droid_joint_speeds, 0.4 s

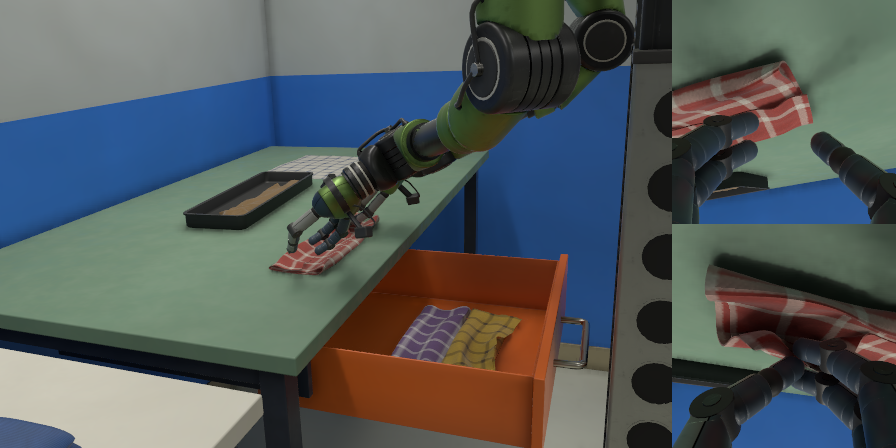R joints -14 -20 83 -83 -39 -26, 459 -201 837, 71 17 -68, -38 91 -17, 0, tips 0 6 141, 12 15 146, -12 10 144. L joints -47 -11 82 -65 -74 -33, 440 52 851, 63 -12 -77, 39 91 17, 38, tips 0 29 146, 12 -27 147, -12 -27 147. Torso joints 789. Base. Camera -48 1023 1204, 39 -88 -28, -92 -39 -5

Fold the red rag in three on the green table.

[0.02, 0.01, 0.01, 0.01, 0.01, -0.02, 1.00, 0.000, 0.000, 0.000, 0.000, 0.000, 0.000, 0.000, 0.000, 0.000, 0.04, 0.00, 0.09, 0.06, -0.01, -0.28, 0.66, 0.000, 0.000, 0.000, 0.000, 0.000, 0.000, 0.000, 0.000, 0.000, 0.000, 0.000, 0.000, 0.000]
